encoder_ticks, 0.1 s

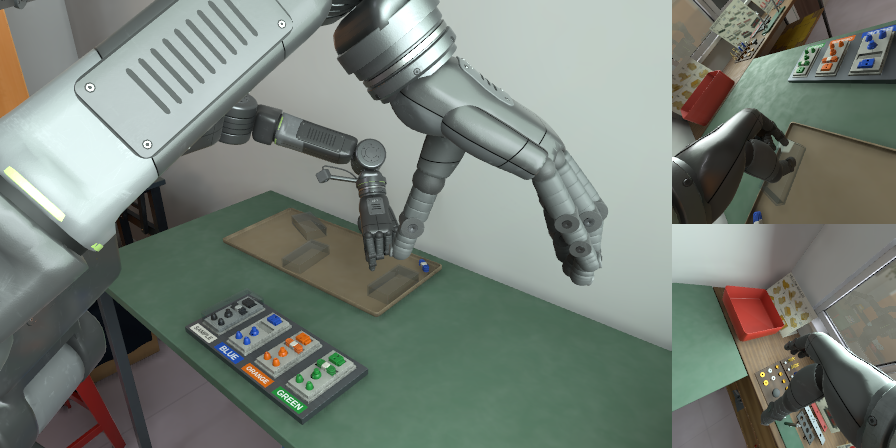R joints 119 32 -78 75 -101 93 -138, 580 -179 472, 0 0 -100, 100 0 0, 96, tips 15 -12 123, 21 106 124, 4 106 125, -13 107 122, -28 104 102. L joints 87 73 -103 71 136 -67 -92, 444 457 79, 0 -3 -100, -28 96 -2, 10, tips 15 -29 124, 16 -65 126, 6 -43 75, -10 -41 66, -22 -39 60. Torso joints 254. Base. Camera 529 -522 661, -14 88 -45, 99 14 -3
3405,2416,1160,2906,897,3103,473,96,15,-12,123,21,106,124,4,106,125,-13,107,122,-28,104,102,3038,2881,877,2856,3592,1287,1003,10,15,-29,124,16,-65,126,6,-43,75,-10,-41,66,-22,-39,60,254,0,0,2048

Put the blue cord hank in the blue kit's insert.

3405,2416,1160,2905,897,3104,472,96,15,-12,123,21,106,124,4,106,125,-13,107,122,-28,104,102,3040,2905,871,2869,3583,1418,1158,9,15,-29,124,16,-64,126,6,-43,74,-10,-41,65,-21,-39,59,254,0,0,2048
